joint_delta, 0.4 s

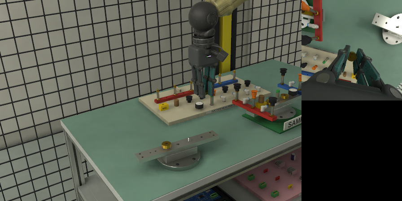R joints 112 23 60 97 -72 -68 -84, 754 -7 134, 0 0 -100, 51 86 0, 20. Torso joints 642. Base. Camera 298 936 570, 53 -75 -41, -83 -55 -7

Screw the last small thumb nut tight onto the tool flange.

R461432546478479489196480
